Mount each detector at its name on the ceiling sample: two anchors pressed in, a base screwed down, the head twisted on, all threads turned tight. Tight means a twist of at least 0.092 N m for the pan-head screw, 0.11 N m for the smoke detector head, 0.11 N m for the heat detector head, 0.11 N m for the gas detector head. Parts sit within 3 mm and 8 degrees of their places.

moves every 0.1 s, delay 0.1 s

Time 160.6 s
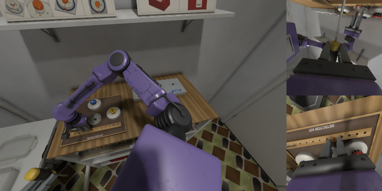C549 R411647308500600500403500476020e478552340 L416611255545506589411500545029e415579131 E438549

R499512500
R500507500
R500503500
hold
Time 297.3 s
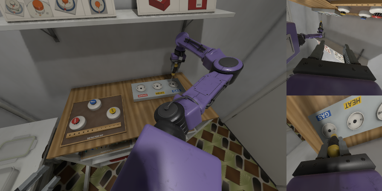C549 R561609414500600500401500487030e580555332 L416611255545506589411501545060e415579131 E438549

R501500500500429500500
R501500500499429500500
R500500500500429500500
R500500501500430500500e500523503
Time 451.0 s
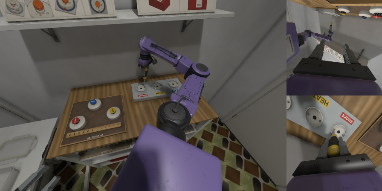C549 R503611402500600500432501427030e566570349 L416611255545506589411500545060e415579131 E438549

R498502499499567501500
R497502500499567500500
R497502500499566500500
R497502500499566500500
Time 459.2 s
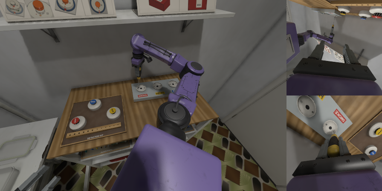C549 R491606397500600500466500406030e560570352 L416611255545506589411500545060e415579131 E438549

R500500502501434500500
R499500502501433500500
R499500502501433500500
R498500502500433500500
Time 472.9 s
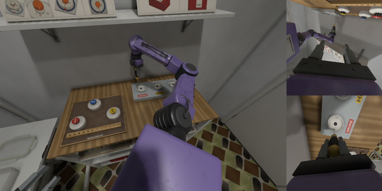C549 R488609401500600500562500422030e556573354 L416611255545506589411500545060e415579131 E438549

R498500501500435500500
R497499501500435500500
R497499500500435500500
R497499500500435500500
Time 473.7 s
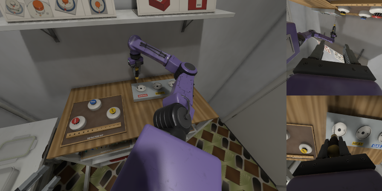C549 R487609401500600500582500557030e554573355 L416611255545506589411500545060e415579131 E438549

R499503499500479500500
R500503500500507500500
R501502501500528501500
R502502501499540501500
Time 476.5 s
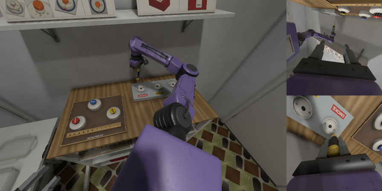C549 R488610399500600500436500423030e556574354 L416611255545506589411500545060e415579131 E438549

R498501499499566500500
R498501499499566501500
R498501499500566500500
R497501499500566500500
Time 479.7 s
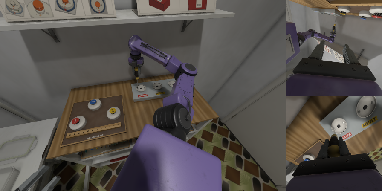C549 R487610401500600500599500485030e555574355 L416611255545506589411500545060e415579131 E438549

R498499499500435500500
R498499498500435500500
R498500498500439500500
R498501498500456500500
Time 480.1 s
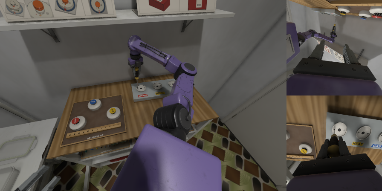C549 R486610401500600500582500557030e554574355 L416611255545506589411500545060e415579131 E438549

R499503499500479500500
R500503500500507500500
R501502501499527501500
R502501501499540501500
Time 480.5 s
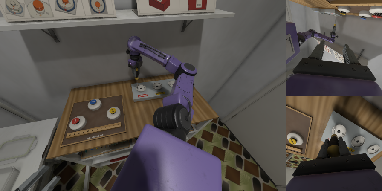C549 R486610401500600501568499573030e554574355 L416611255545506589411500545060e414579131 E438549

R502501501499545500500
R502501501500547500500
R501501500500544500500
R501501500500532500500
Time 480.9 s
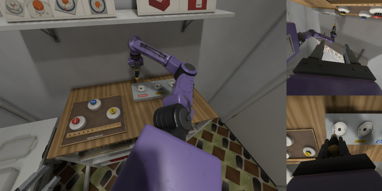C549 R487610401500600500595500531030e554574355 L416611255545506589411500545060e414579131 E438549

hold
hold
hold
hold
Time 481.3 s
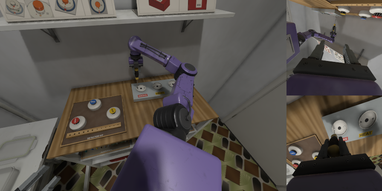C549 R487610401500600500599500510030e554574355 L416611255545506589411500545060e414579131 E438549

R501501500500521500500
R502501500499543501500
R503501500499560501500
R503501499499565500500
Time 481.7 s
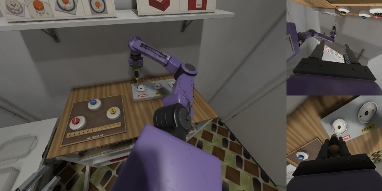C549 R487610401500600500598500482030e555574355 L416611255545506589411500545060e414579131 E438549

R502501498500565500500
R502501498500566500500
R501501497500566500500
R501501498499566500500
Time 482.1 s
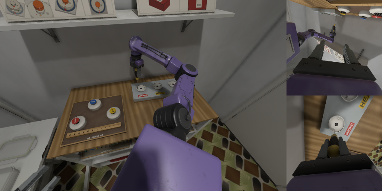C549 R488610401500600501560501420030e556575354 L416611255545506589411500545060e415579131 E438549

R501501498499566500500
R500501498499566501500
R500501497500566500500
R499501497500565500500
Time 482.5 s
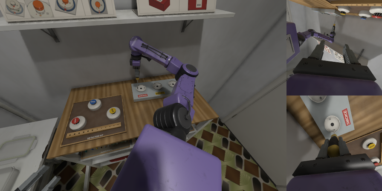C549 R488610400500600500487500401030e556575354 L416611255545506589411500545060e415579131 E438549

R499501497499565500500
R498501498499566500500
R498501498499566500500
R497501498500566500500
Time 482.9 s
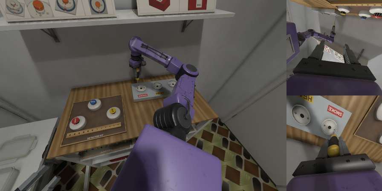C549 R488610399500600500423500437030e556575354 L416611255545506589411500545060e415579131 E438549

R497501499500566500500
R497501499500566500500
R498501500499566501500
R498501501500565501500
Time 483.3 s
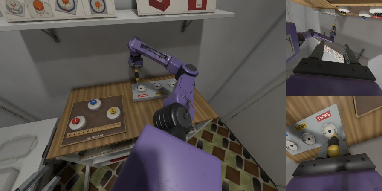C549 R487610399500600500400500508030e556574354 L416611255545506589411500545060e415579131 E438549

R498501501500565501500
R498501501500561500500
R499500501
R500498500499511500500
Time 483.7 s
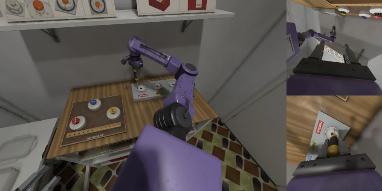C549 R486611399500600500431500572030e555574354 L416611255545506589411500545060e414579131 E438549

R501498499500478500500
R502498499500455500500
R502498498500441500500
R502499499500436500500
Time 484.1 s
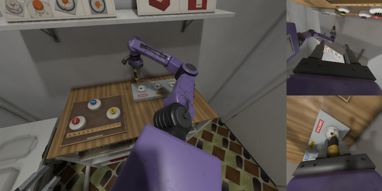C549 R487610399500600500416500555030e555574354 L416611255545506589411500545060e414579131 E438549

R502499499500435500500
R503500500500435500500
R503500500500435500500
R503500501500435500500
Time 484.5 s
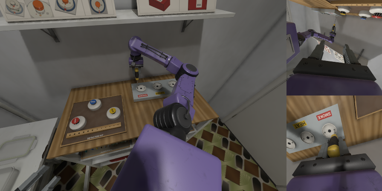C549 R488610399500600500401500483030e556574354 L416611255545506589411500545060e415579131 E438549

R502499501500435500500
R502499502500435500500
R501499502500435500500
R501500502501435500500
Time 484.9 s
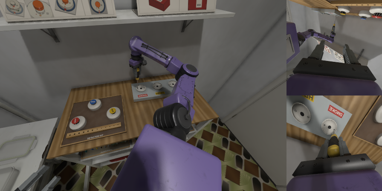C549 R488610399500600500440499420030e556575354 L416611255545506589411500545060e415579131 E438549

R501500502501435500500
R500500503501435500500
R500499503500435500500
R499500503500435500500
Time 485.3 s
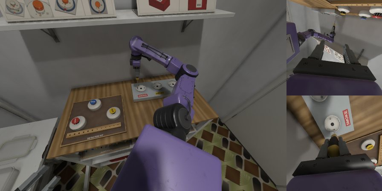C549 R488610400500600500511500401030e556575354 L416611255545506589411500545060e414579131 E438549

R499499502500435500500
R498499502501435500500
R498499501501435500500
R497500501501435500500
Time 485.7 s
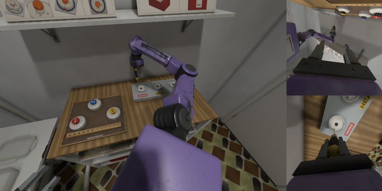C549 R488610401500600500576500435030e555575354 L416611255545506589411500545060e415579131 E438549

R497500500500435500500
R497500500500435500500
R498499500500435500500
R498499499500435500500
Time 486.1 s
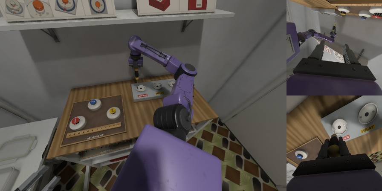C549 R487610401500600500600500504030e555574355 L416611255545506589411500545060e415579131 E438549

R498499499500435500500
R498500498500439500500
R498501499500456500500
R499503499500479500500
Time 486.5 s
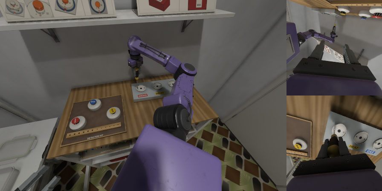C549 R486610401500600500572500570030e554574355 L416611255545506589411500545060e415579131 E438549

R500503500500507500500
R501502500500527500500
R502501501500540500500
R502501501499545500500
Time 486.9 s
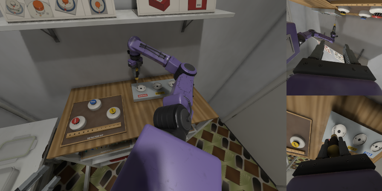C549 R486611401500600501576500565030e554574355 L416611255545506589411500545060e414579131 E438549

R502501501499546500500
R502501501500544500500
R501501500500531500500
R501501500500517500500
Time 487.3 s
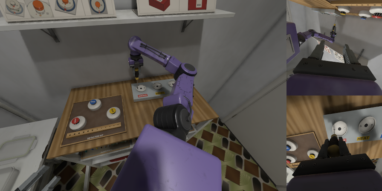C549 R487611401500600500598500519030e554574355 L416611255545506589411500545060e414579131 E438549

hold
hold
hold
R501501500500521500500
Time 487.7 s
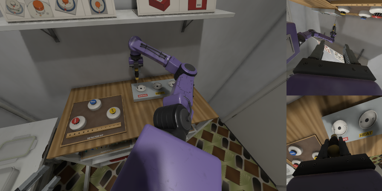C549 R487611401500600500600500510030e555574355 L416611255545506589411500545060e415579131 E438549

R502501500500542500500
R503501499500560500500
R503501499499564500500
R502501499499565500500
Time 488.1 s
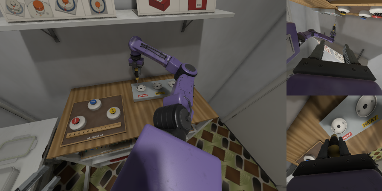C549 R488611401500600500593500464030e555575355 L416611255545506589411500545060e414579131 E438549

R502501498499566500500
R501501497500566500500
R501501497500566500500
R500501497499566500500
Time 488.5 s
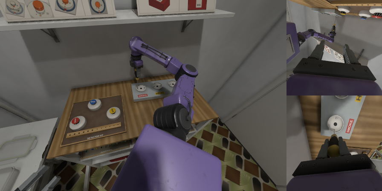C549 R488611400500600501543501410030e556575354 L416611255545506589411500545060e414579131 E438549

R500501498499566500500
R500501498499566500500
R499501497500566500500
R499501497500566501500
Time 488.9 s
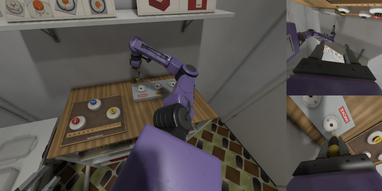C549 R488611400500600500469500405030e556575354 L416611255545506589411500545060e415579131 E438549

R498501498500565500500
R498501499499565501500
R498501499499566500500
R498501499500566500500
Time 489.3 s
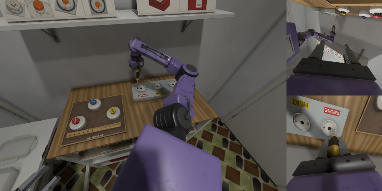C549 R488611399500600500412500452030e556575354 L416611255545506589411500545060e414579131 E438549

R497501499500566500500
R497501500500566500500
R497501500500566500500
R498501501500566500500
